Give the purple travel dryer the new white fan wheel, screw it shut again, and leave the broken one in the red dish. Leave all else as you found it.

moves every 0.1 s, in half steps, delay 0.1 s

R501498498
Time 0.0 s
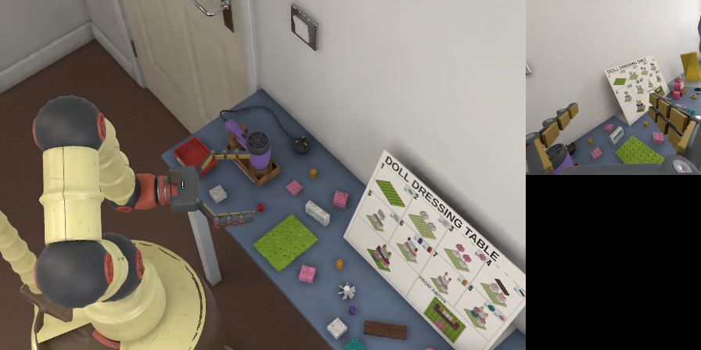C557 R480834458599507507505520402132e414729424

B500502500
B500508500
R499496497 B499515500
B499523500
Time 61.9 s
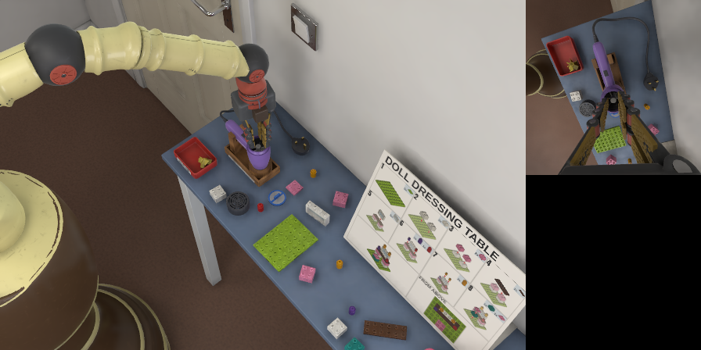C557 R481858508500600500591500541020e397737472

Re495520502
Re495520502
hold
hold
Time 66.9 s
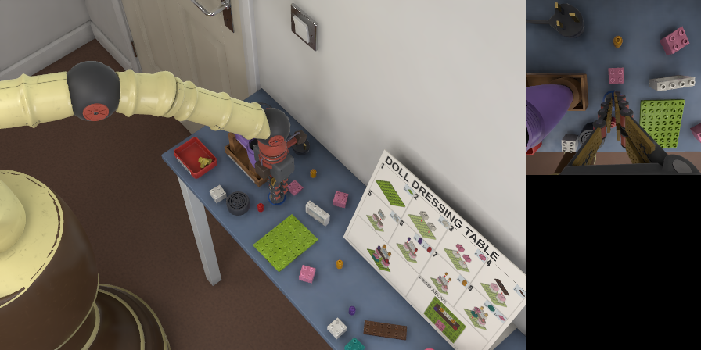C557 R491884487500600500567500426004e408752464

R496406498502436496500
R496404498502422494500
R497412501502418494500
R494420508500418496500
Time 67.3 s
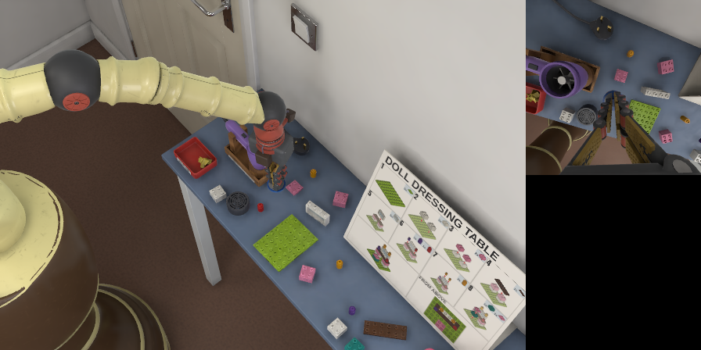C557 R491866487504600503593497464004e401740462

R490426518498416495500
R479442539499416493500
R467462558499418491500
R460480574498422490500
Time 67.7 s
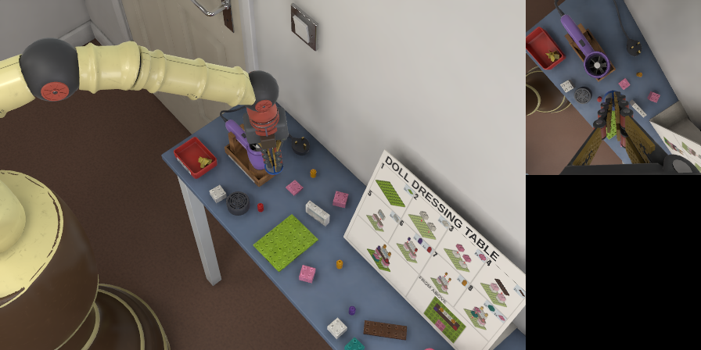C557 R489853493507600506597492525004e394733463

R459492578497430492500
R468506560500454496500
R480516537501478498500
R490516513502492501500
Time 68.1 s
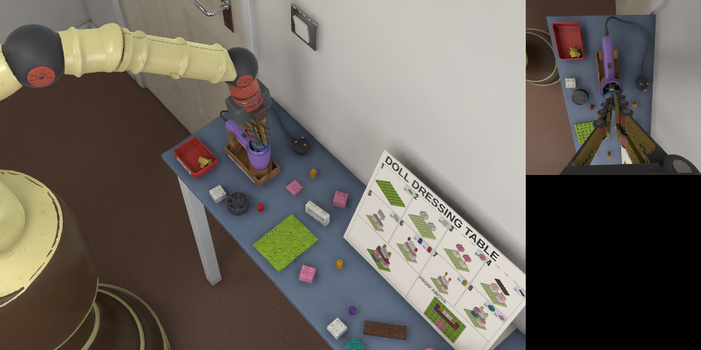C557 R481853507510599507577488562004e391732468

R495510502
R496504498
R494502498
R493500495
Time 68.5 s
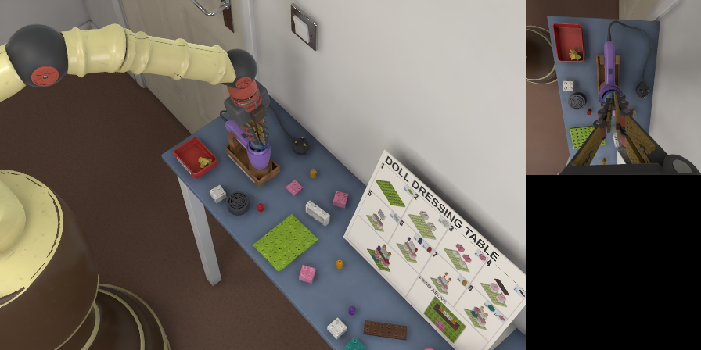C557 R481856508509599508576488564004e391733468

R492498494
R493498495
R496500498497500503500
R499502502492500508500
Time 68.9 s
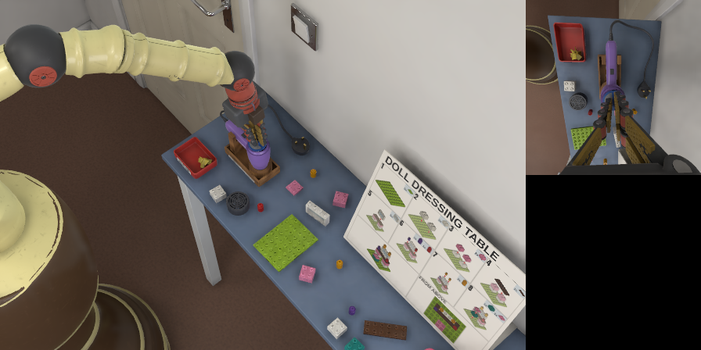C557 R480856507509599508576488564004e390733468

R503504503488500512500
R503504503491500511500
R503500503492500508500
hold
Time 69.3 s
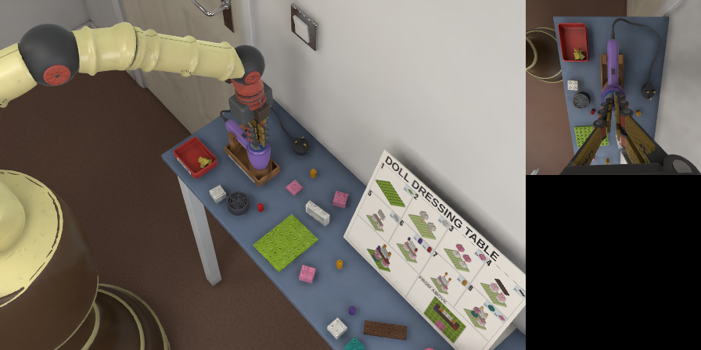C557 R481858508501600501577499564004e397737471

hold
hold
hold
R498498499500500500512
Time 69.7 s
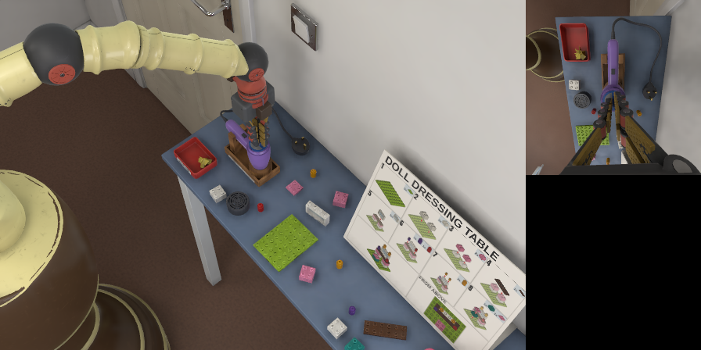C557 R481857508500600500576500564004e397737472

hold
hold
hold
hold
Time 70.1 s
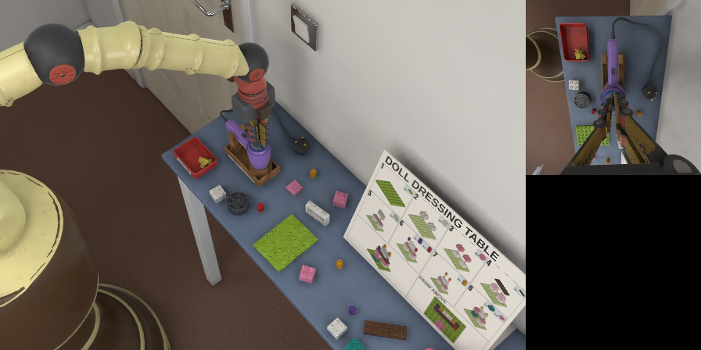C557 R481857508500600500576500564004e397737472

hold
hold
hold
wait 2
R491478490500490500500
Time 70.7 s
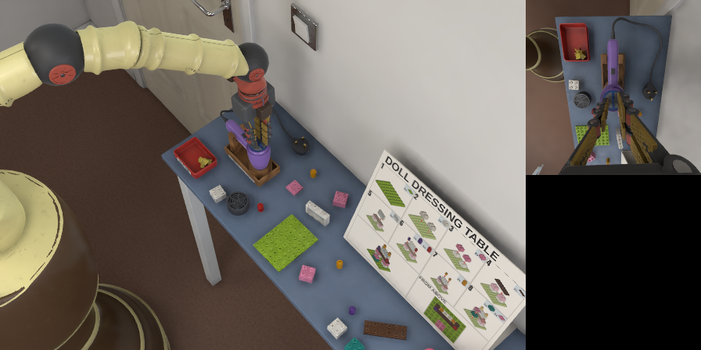C557 R481857508500600500576500564018e397737472

R485462479500476500500
R478466465500448500500
R468484452499424502540
R469496448499412502540
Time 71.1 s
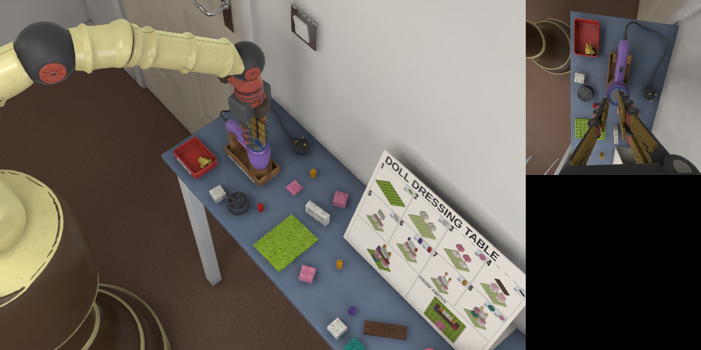C557 R478852503500600500556500583018e392731467

R474496452500408500540
R474498459499406502540
R473500461497406501540
R476506464497406501540
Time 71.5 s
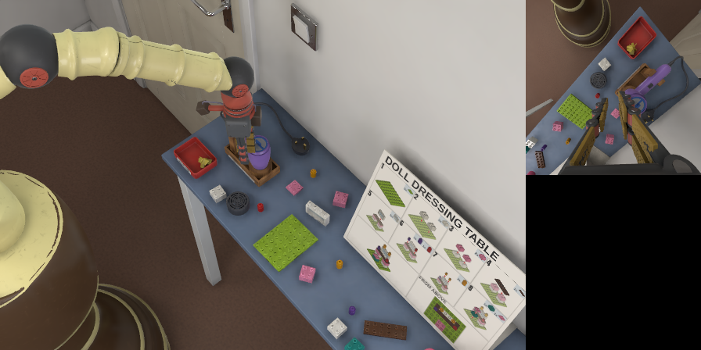C557 R473852494500600501501499600025e389729464

R478510465499408502539
R479518467499408502500
R482524471500406500500
R486532477500406500500
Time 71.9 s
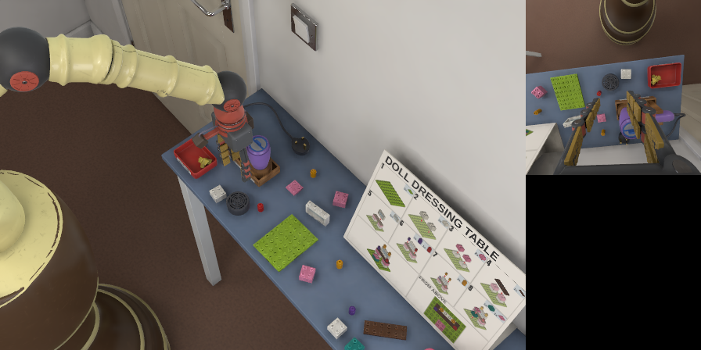C557 R469856486500600500431500572064e386727460

R488538482498406499500
R491542490498406499500
R493544495500408500500
R494548498500410500500
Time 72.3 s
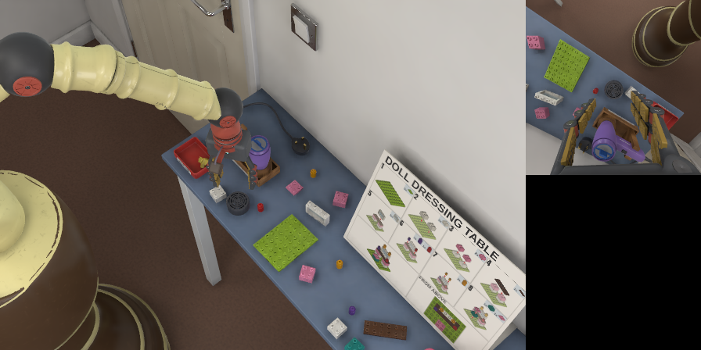C557 R467865483500600500401500511072e389731460

R496552498500416500500
R498544499500434500500
R498534499500456500500
R497516501501476498500
